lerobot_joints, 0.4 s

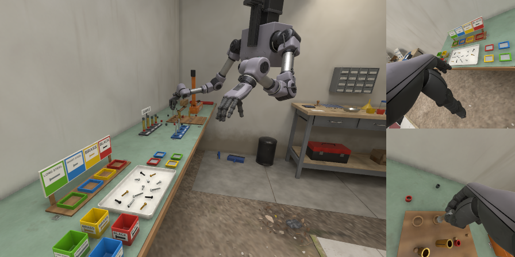R joints 7 29 71 -7 -66 73, 445 -598 105, 0 -1 -100, 32 -95 0, 4, tips 15 37 124, 21 56 125, 5 55 124, -11 40 59, -27 38 54. L joints 25 25 91 25 -79 1, 593 424 282, 0 0 -100, -100 0 0, 96, tips 15 12 123, 26 -105 124, 5 -106 125, -16 -106 122, -40 -102 103. Torso joints 647. Base. Camera 1080 1004 464, -45 -84 -31, -88 47 2
{"right_j1.pos": 7.0, "right_j2.pos": 28.7, "right_j3.pos": 70.7, "right_j4.pos": -7.2, "right_j5.pos": -65.6, "right_j6.pos": 72.9, "right_grip.pos": 4, "right_thumb_x.pos": 14.5, "right_thumb_y.pos": 36.9, "right_thumb_z.pos": 123.9, "right_index_x.pos": 21.2, "right_index_y.pos": 56.4, "right_index_z.pos": 125.4, "right_middle_x.pos": 5.0, "right_middle_y.pos": 54.8, "right_middle_z.pos": 124.2, "right_ring_x.pos": -11.5, "right_ring_y.pos": 40.4, "right_ring_z.pos": 58.7, "right_little_x.pos": -27.1, "right_little_y.pos": 37.6, "right_little_z.pos": 54.2, "left_j1.pos": 24.6, "left_j2.pos": 24.8, "left_j3.pos": 91.3, "left_j4.pos": 24.8, "left_j5.pos": -78.8, "left_j6.pos": 0.6, "left_grip.pos": 100, "left_thumb_x.pos": 15.0, "left_thumb_y.pos": 12.0, "left_thumb_z.pos": 123.1, "left_index_x.pos": 25.9, "left_index_y.pos": -105.4, "left_index_z.pos": 124.4, "left_middle_x.pos": 5.0, "left_middle_y.pos": -106.2, "left_middle_z.pos": 125.3, "left_ring_x.pos": -16.1, "left_ring_y.pos": -106.3, "left_ring_z.pos": 121.7, "left_little_x.pos": -39.7, "left_little_y.pos": -102.0, "left_little_z.pos": 103.2, "t1.pos": 646.8, "forward.pos": 0.0, "left.pos": 0.0, "turn_left.pos": 0.0}

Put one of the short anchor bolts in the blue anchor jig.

{"right_j1.pos": -0.4, "right_j2.pos": 25.6, "right_j3.pos": 86.7, "right_j4.pos": -1.7, "right_j5.pos": -60.4, "right_j6.pos": 49.8, "right_grip.pos": 0, "right_thumb_x.pos": 16.3, "right_thumb_y.pos": 46.3, "right_thumb_z.pos": 120.8, "right_index_x.pos": 20.2, "right_index_y.pos": 49.3, "right_index_z.pos": 123.4, "right_middle_x.pos": 5.0, "right_middle_y.pos": 52.6, "right_middle_z.pos": 123.2, "right_ring_x.pos": -11.5, "right_ring_y.pos": 41.2, "right_ring_z.pos": 56.7, "right_little_x.pos": -27.3, "right_little_y.pos": 39.4, "right_little_z.pos": 51.2, "left_j1.pos": 24.6, "left_j2.pos": 24.8, "left_j3.pos": 91.3, "left_j4.pos": 24.7, "left_j5.pos": -78.8, "left_j6.pos": 0.6, "left_grip.pos": 100, "left_thumb_x.pos": 15.0, "left_thumb_y.pos": 11.9, "left_thumb_z.pos": 123.1, "left_index_x.pos": 25.9, "left_index_y.pos": -105.4, "left_index_z.pos": 124.4, "left_middle_x.pos": 5.0, "left_middle_y.pos": -106.2, "left_middle_z.pos": 125.3, "left_ring_x.pos": -16.1, "left_ring_y.pos": -106.3, "left_ring_z.pos": 121.7, "left_little_x.pos": -39.7, "left_little_y.pos": -102.0, "left_little_z.pos": 103.2, "t1.pos": 646.8, "forward.pos": 0.1, "left.pos": -0.1, "turn_left.pos": 0.0}
